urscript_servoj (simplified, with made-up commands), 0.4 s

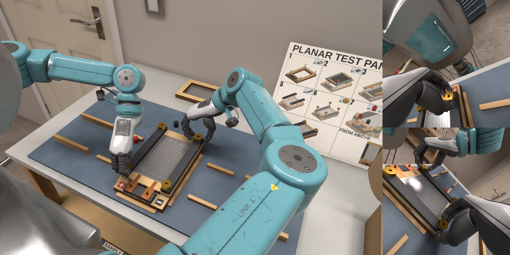R joints 93 22 -86 61 116 -69 -62, 575 -68 69, 0 0 -100, -10 100 0, 32, tips 15 23 124, 24 70 125, 6 70 125. L joints 99 23 -97 92 127 -82 -91, 389 51 70, 0 0 -100, 91 41 0, 16, tips 15 -32 124, 24 -64 125, 7 -62 125. Torso joints 266. Base. Camera 64 -313 614, 66 35 -67, 47 -88 0
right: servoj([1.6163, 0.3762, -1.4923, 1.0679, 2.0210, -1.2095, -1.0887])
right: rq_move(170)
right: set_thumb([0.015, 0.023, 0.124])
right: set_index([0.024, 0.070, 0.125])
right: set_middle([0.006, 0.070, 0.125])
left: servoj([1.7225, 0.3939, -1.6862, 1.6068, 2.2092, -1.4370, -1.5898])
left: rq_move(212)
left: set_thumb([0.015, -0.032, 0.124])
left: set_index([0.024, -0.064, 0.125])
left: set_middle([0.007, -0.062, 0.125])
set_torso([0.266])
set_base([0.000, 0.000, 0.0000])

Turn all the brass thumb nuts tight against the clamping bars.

right: servoj([1.6168, 0.3763, -1.4928, 1.0706, 2.0193, -1.2054, -1.0821])
right: rq_move(176)
right: set_thumb([0.015, 0.025, 0.124])
right: set_index([0.024, 0.068, 0.125])
right: set_middle([0.006, 0.068, 0.125])
left: servoj([1.7176, 0.3812, -1.6833, 1.5920, 2.2057, -1.4634, -1.6228])
left: rq_move(251)
left: set_thumb([0.016, -0.044, 0.121])
left: set_index([0.023, -0.056, 0.123])
left: set_middle([0.006, -0.058, 0.124])
